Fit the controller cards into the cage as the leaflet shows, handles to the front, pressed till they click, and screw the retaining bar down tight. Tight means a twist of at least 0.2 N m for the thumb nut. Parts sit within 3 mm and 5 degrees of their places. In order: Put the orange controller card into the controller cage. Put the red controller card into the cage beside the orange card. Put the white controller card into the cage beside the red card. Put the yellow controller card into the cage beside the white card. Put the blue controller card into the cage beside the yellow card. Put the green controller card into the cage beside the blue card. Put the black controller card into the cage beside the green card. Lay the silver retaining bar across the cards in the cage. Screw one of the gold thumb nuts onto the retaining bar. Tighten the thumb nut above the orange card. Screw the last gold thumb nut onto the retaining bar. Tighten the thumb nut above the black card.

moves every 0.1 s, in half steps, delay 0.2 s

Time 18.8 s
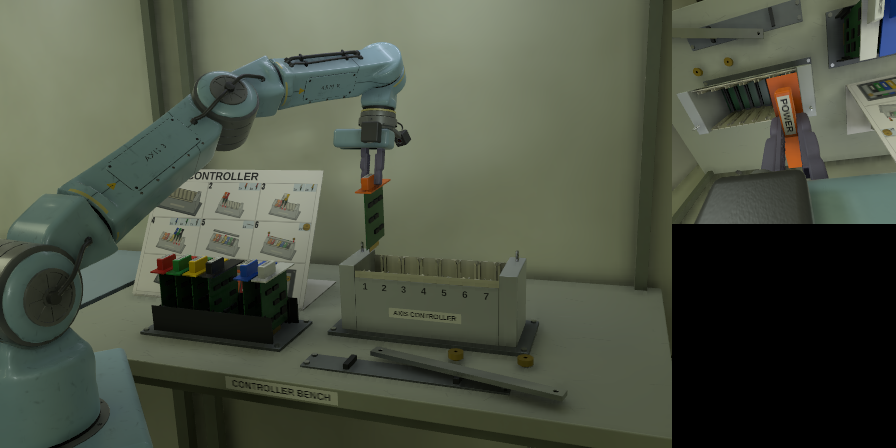C513 R516555554490596474407500537013e459517517

R498500500500500500500
hold
R500504500498500500500
R500512498494500501500
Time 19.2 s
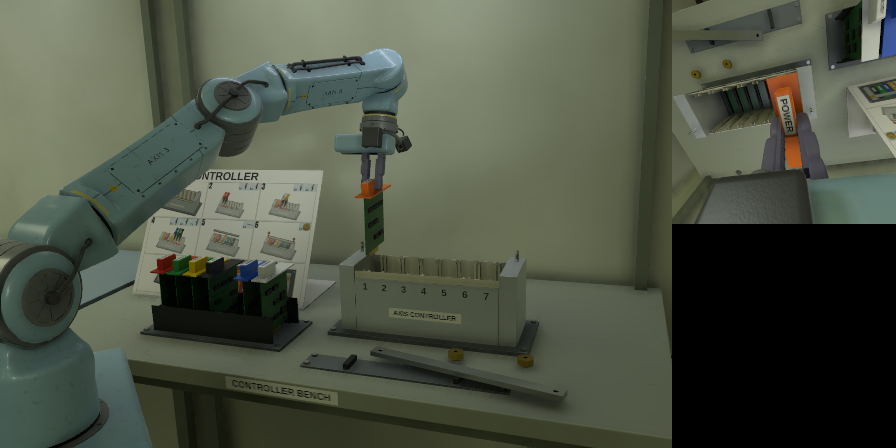C513 R516556554489596474407499538013e459517517

R500520500492498501500
R498526500
R500530500
R500536500
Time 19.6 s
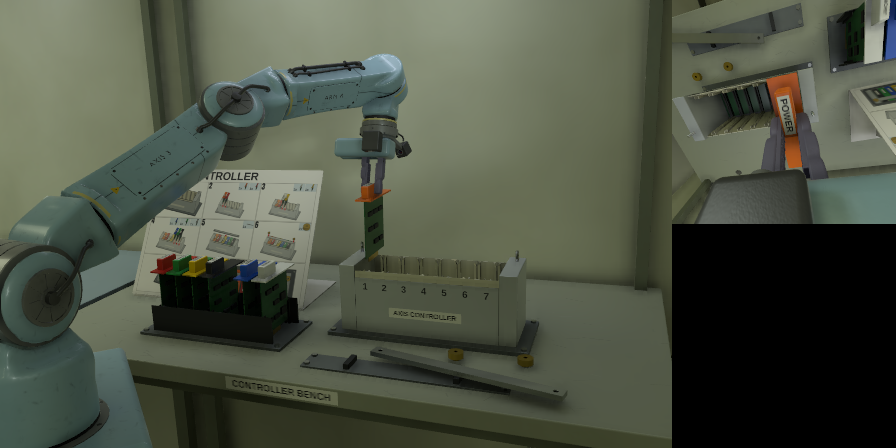C513 R516560554488595470407500537013e459520518

R500548502
R498564500
R500580498
R500582500
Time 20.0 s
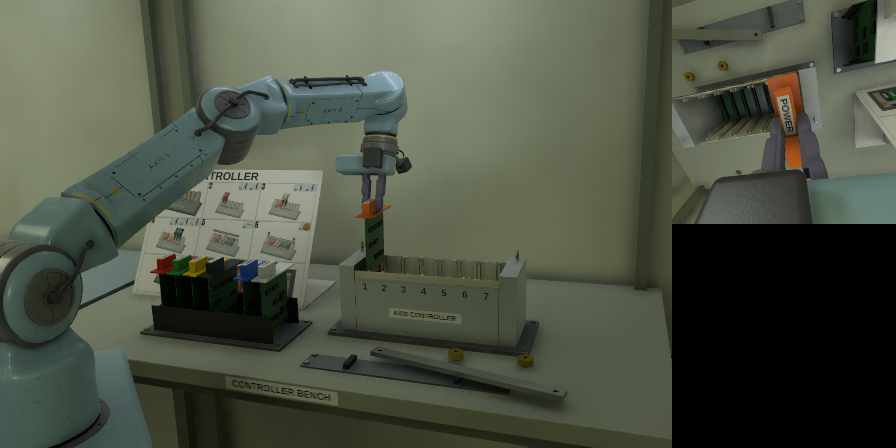C513 R516569554488595470407500537013e456522521

R500574500
R500556500
R500548502
R500536502
